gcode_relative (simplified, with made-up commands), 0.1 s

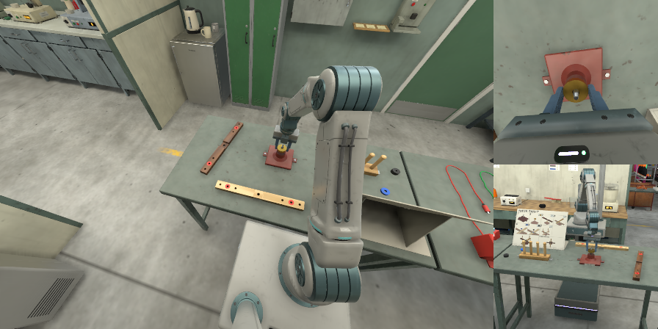R 579 142 86, 0 1 -100, -3 -100 -1, 47. Base. Camera -7 169 728, 55 15 -82, 27 -96 0

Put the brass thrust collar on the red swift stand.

G91 G1 X-0.4 Y-0.1 Z-2.3 A0.0 B0.0 C0.0 S37.3
